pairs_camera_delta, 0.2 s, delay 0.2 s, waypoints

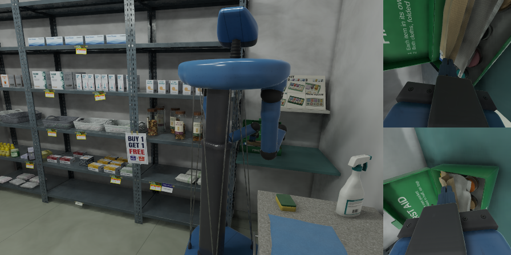R 687 121 1737, 18 48 86, -19 87 -45, 2. L 496 106 1789, 10 48 87, -20 87 -46, 2. Base. Camera 594, 2 -97 -23

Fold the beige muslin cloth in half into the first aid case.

R: position x=-4 y=+21 z=-10 rotation rx=-3.9 ry=-0.4 rz=+1.2 grip=+1 | L: position x=-4 y=+20 z=-10 rotation rx=-3.8 ry=-0.3 rz=+0.8 grip=-1 | base forward=+0 left=+0 turn_left=+0.0
